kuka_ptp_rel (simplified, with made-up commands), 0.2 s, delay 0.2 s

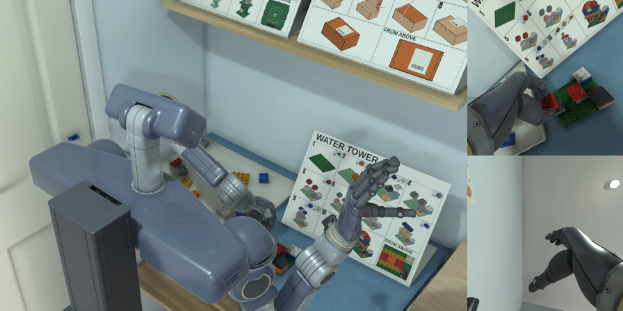R joints 23 20 24 144 33 -13 -50, 294 -416 529, 53 -74 41, -13 41 90, 96, tips 15 -12 123, 21 106 124, 4 106 125, -13 107 122, -28 104 102. L joints 16 94 -109 110 49 -76 103, 439 12 66, 0 0 -100, -100 4 0, 25, tips 15 -26 124, 24 -66 125, 5 -66 125, -10 -43 56, -22 -42 51. Torso joints 543. Base. Camera -584 -744 1229, 62 53 -58, 65 -76 1

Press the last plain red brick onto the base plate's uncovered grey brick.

R: PTP_REL {A1 0.06, A2 -0.22, A3 -0.09, A4 -0.01, A5 0.08, A6 0.22, A7 -0.05}
L: PTP_REL {A1 0.01, A2 -0.22, A3 -0.27, A4 -0.14, A5 -0.30, A6 0.19, A7 0.07}
L: GRIP(10.3)
